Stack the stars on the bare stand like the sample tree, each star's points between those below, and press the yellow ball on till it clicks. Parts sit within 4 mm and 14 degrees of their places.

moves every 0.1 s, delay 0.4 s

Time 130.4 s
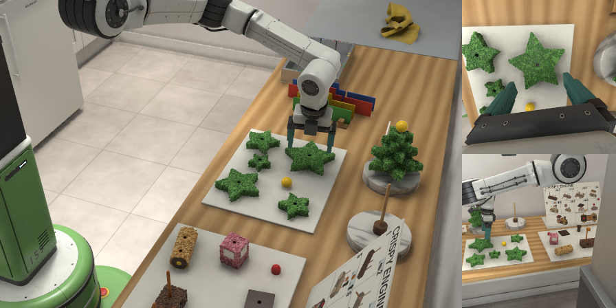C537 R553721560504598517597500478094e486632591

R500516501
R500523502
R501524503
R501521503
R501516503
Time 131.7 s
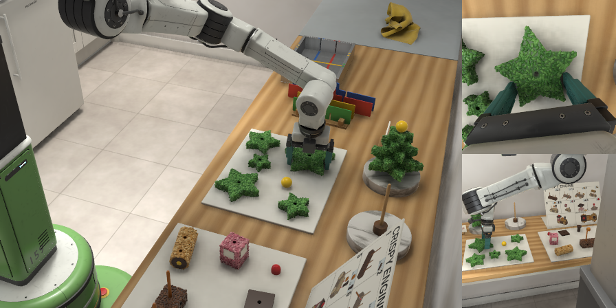C537 R553736562504598517598500478094e486641587

hold
R500499500500500500496
hold
R500500500501500500496
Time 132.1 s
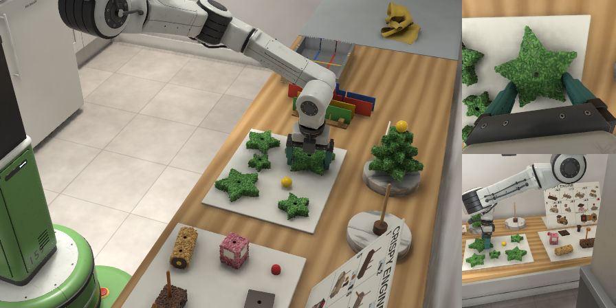C537 R553737562504599516598500478094e485642587

hold
R499498499500500500496
R499492500
R500482500500500500496e501487506
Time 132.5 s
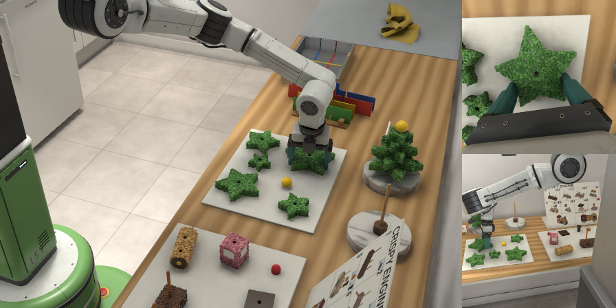C537 R553736562504599516598500478087e485642587

R501469500500504500500
R501458500500509500496
R500451499500512500500
R501447496500514500500
